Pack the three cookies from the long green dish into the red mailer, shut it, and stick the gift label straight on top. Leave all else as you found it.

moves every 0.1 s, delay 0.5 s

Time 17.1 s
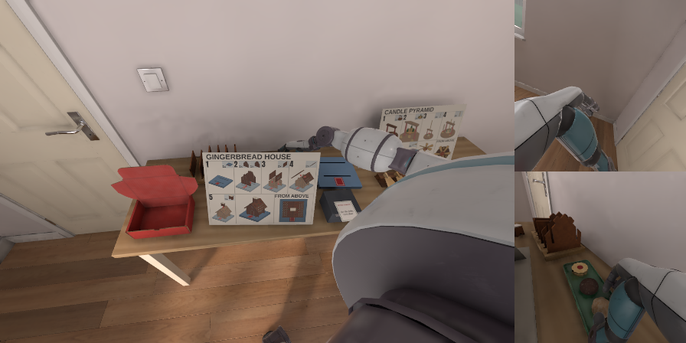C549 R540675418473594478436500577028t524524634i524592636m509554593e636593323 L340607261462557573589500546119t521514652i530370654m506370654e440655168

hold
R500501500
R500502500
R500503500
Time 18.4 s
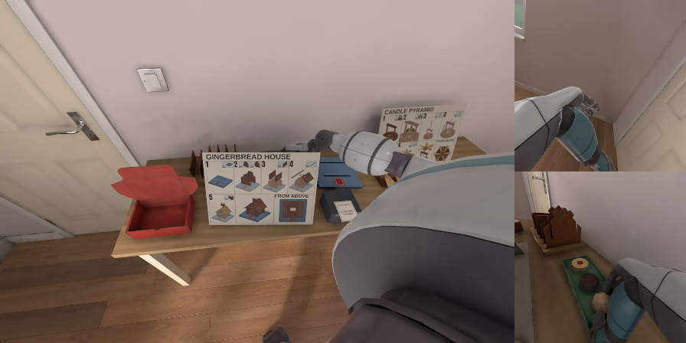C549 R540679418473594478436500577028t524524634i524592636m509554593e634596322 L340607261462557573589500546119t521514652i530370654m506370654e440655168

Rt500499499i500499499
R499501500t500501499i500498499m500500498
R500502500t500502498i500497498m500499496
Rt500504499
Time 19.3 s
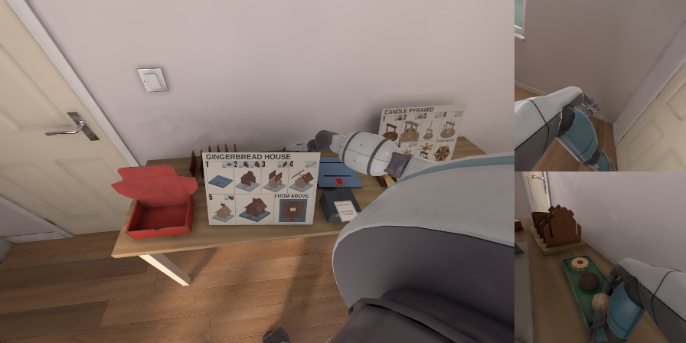C549 R540679418473594478436500577023t524527633i525587635m509554592e634597322 L340607261462557573589500546119t521514652i530370654m506370654e440655168

Ri500496499m500500497
hold
Rm500501498
hold
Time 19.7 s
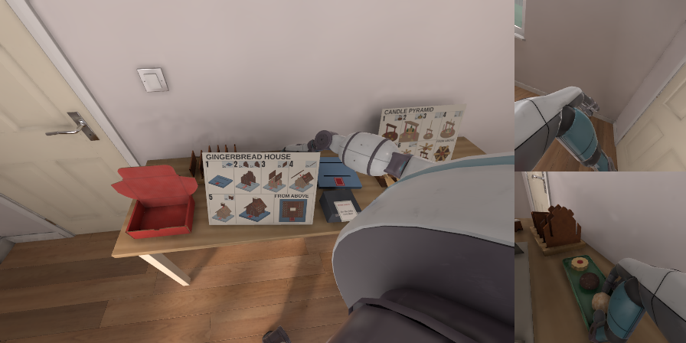C549 R540680418474594478436500577021t525529633i526586635m509554587e634597322 L340607261462557573589500546119t521514652i530370654m506370654e440655169

hold
R500491500
R499481500500499500500
R496469500502497501500
R493462499502494501500t500501499i500498499
R489451498504490502500i500498500m500500502
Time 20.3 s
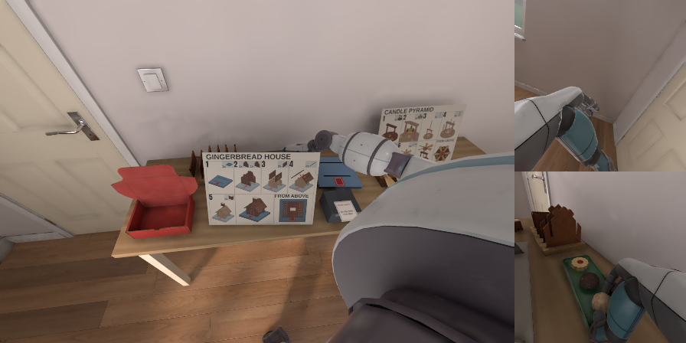C549 R540680418474594478436500577021t525529633i525586635m509554582e634597322 L340607261462557573589500546119t521514652i530370654m506370654e440655169

R486442496505486503500m500500503
R484439492506483504500
R482439489506481504500e502484507
R479442483507478503500t500502500i501497499e500486508
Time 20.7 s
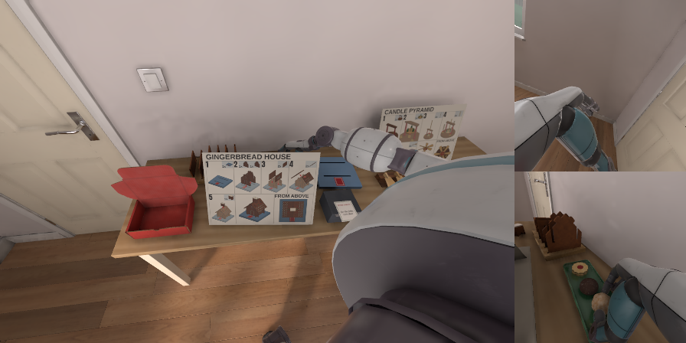C549 R539672418474594478434499575021t524529633i525586635m509555581e636592323 L340607261462557573589500546119t521514652i530370654m506370654e440655168

R476443478507477503500t500503499i501495498m500500499e498489509
R473449470507477502500m500500498e497492509
R471453465507477502500m500500497e496493509
R468460458507478501500i500496499e494493510
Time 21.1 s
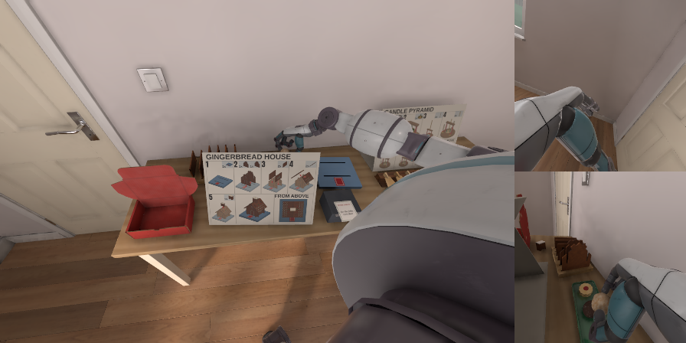C549 R534649416474595481422491561021t524529633i525587636m509555584e639584325 L340607261462557573589500546119t521514652i530370654m506370654e440655168

R466469453506480499500
R463479450506484498500
R461488448505488497500
R460496447505491496500
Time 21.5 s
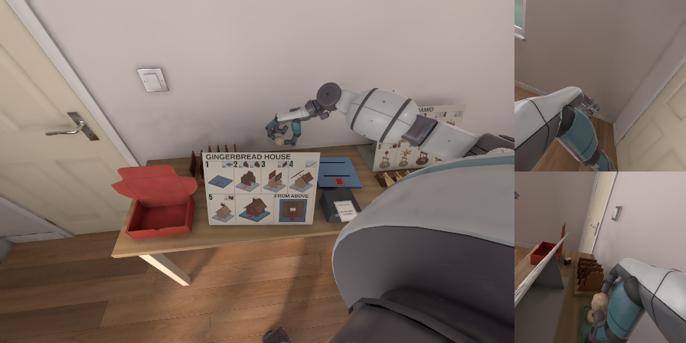C549 R524626407477596484407483532021t524529633i526586635m509555583e639578328 L340607261462557573589500546119t521514652i530370654m506370654e440655168

R459502448505494496500
R457509450505496497500
R456513452505498497500
R455518455504500497500
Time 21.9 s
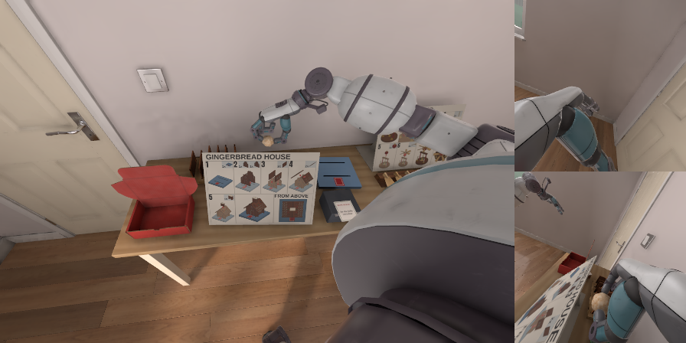C549 R510613388482598489402483503021t524529633i525586635m509555581e637576333 L339608262462557573589500546119t521514652i530370654m506370654e440655169

R454521458504501498500
R453525462504501498500
R452528465504502498500
R450530469503503498500
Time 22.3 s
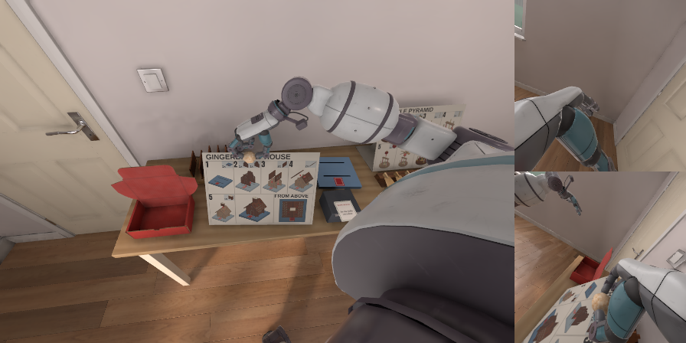C549 R493614367490599496401489492021t524529633i525586635m509555581e628583338 L339608262462557573589500547119t521514652i530370654m506370654e440655169

R449531473503503499500
R448532478504502499500
R448534482503502499500
R446534487503502499500
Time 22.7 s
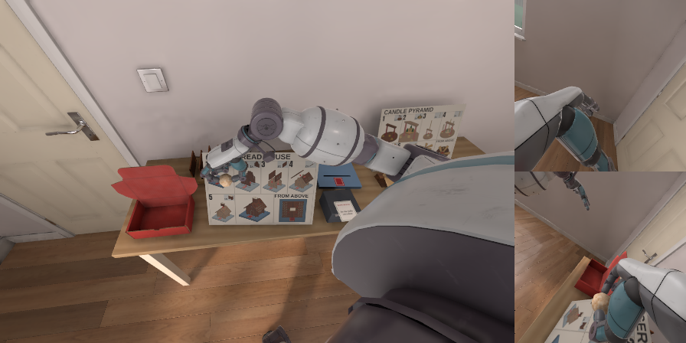C549 R474623349494600502400494493021t524529633i525586635m509555581e610601342 L339608262462557572589501547119t521514652i530370654m506370654e440655169

R445535491503502499500
R445535496503502500500
R446534500502502500500
R448532504502502500500
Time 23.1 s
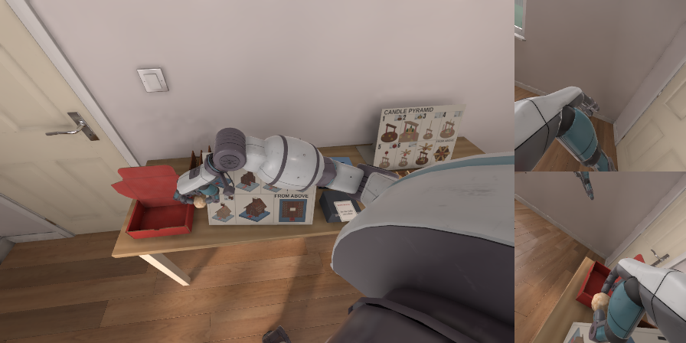C549 R452636338497600506400498497021t524529633i525586635m509555581e587618341 L339608262462557572589500547119t521514652i530370654m506370654e440655169

R452528508
R464522508501501501500
R476515507501501501500
R489508504
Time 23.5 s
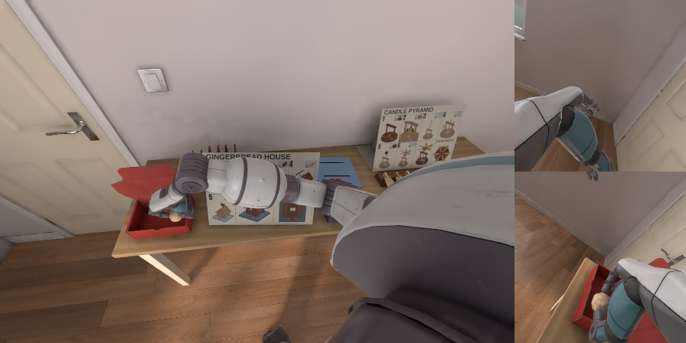C549 R429650334500600510400500500021t524529633i525586635m509555581e563630337 L339608262462557572589500547119t521514652i530370654m506370654e440655169

hold
hold
Rt500502499i500497500m500500501
Rm500500502
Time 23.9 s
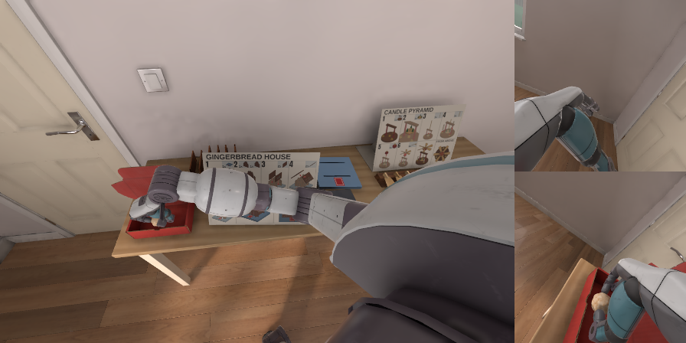C549 R409662336501599511400501502021t524529633i525586635m509555581e545633333 L339608262462557572589500547119t521514652i530370654m506370654e441655169

Rm500500503
R500506501
R501517502
R502526503
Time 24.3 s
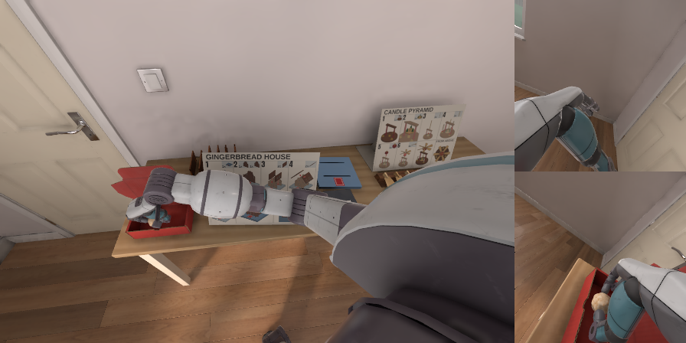C549 R406664337500599512400500502021t524529633i525586635m509555581e542634332 L339608262462557573589500546119t521514652i530370654m506370654e440655169

R501528504
R501524503
R501518501
R500512500
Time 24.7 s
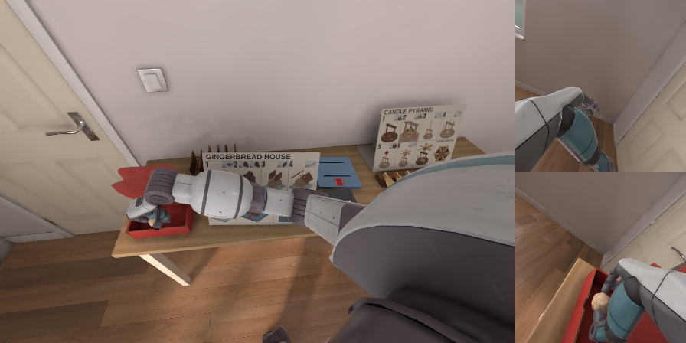C549 R406665338500599512400500502021t524529633i525586636m509555584e543634332 L339608262462557573589500546119t521514652i530370654m506370654e440655169

R500510500
R500509499500501500500t500501500i500498500
Rt500499500i500501500
hold
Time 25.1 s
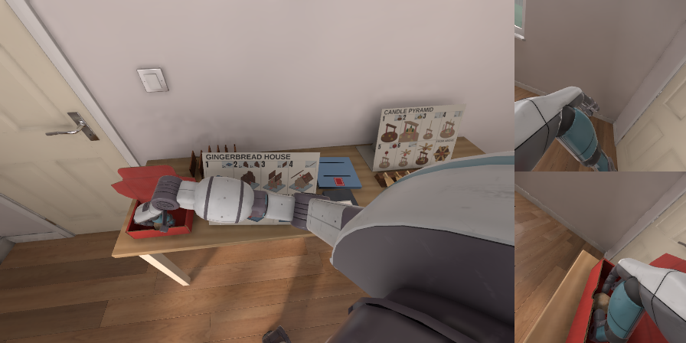C549 R406676339500599511400500502021t524529633i525586636m509555584e544636329 L339608262462557573589500546119t521514652i530370654m506370654e440655168

Ri500502500
Rt500498500
Ri499502500
Rt500494501i499505500
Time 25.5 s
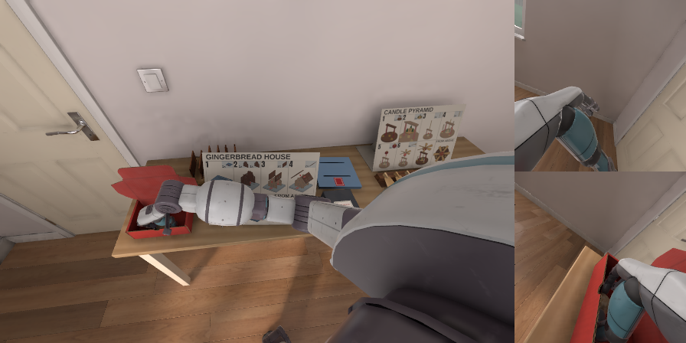C549 R406680339500599512400500503020t524529633i525586635m509555584e545637328 L339608262462557573589500546119t521514652i530370654m506370654e440655169

Rt500494501i499506500m500500504
Rt500497500i499504500m500500506
Rt500501499m500500507
Ri500499499
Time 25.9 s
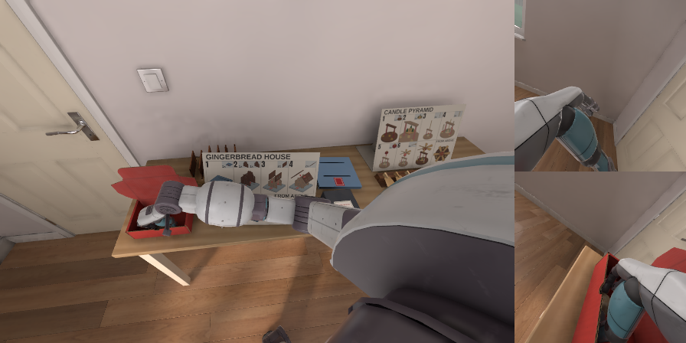C549 R406680339500599511400500503022t524528633i525588636m509555584e545637328 L339608262462557573589500546119t521514652i530370654m506370654e440655169

Rm500500503
Ri500499500
hold
R500495500
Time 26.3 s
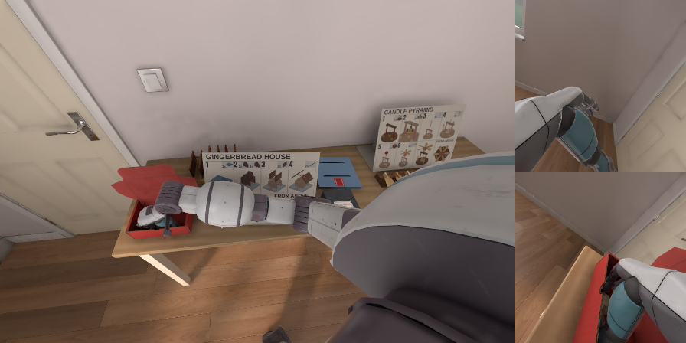C549 R406680339500599511400500503031t524522634i524593636m509555588e545638328 L339608262462557573589500546119t521514652i530370654m506370654e440655169

R500486500
R500474501
R500464501
R505456500500500501500t499496507i499504506
R516453499501501503500t498496506
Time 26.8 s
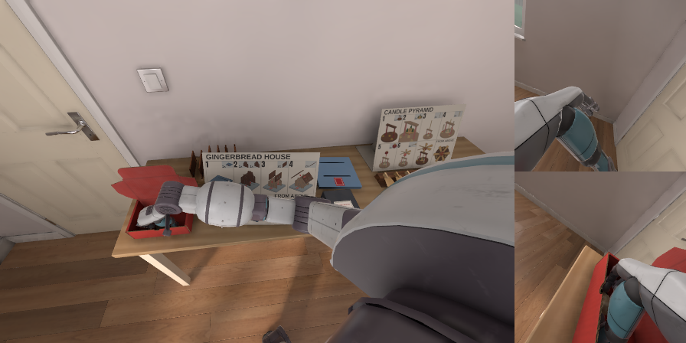C549 R406680339500599511400500503029t524524633i524592635m509555593e545638328 L339608262462557573589500546119t521514652i530370654m506370654e440655169

R528453500503502506500
R538451503504503509500t499499502
R542451506504503511500
R543451510504503512500
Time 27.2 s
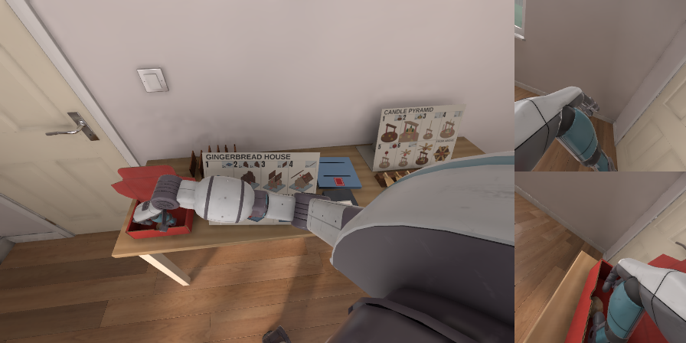C549 R407670339500599512400500503029t524524633i524592635m509555593e544635330 L339608262462557573589500546119t521514652i530370654m506370654e440655169

R541453515505501512500t501500500
R540454521505500512500
R539457527505498511500
R539460532505495509500
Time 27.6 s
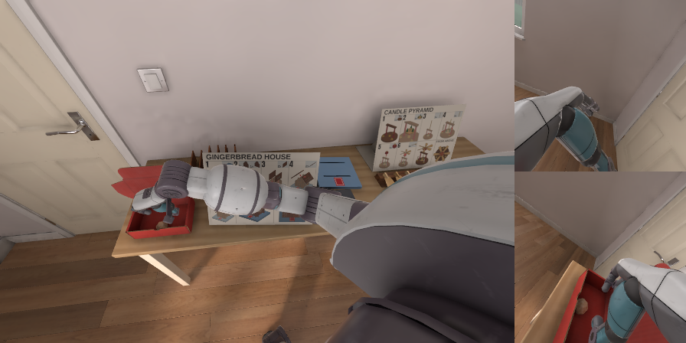C549 R414653339494599515400493505034t522520639i523596641m509555593e555633334 L339608262462557573589500546119t521514652i530370654m506370654e441655168

R539463537506493506500
R538468542506492503500
R538476547506490500500
R538483551506489497500
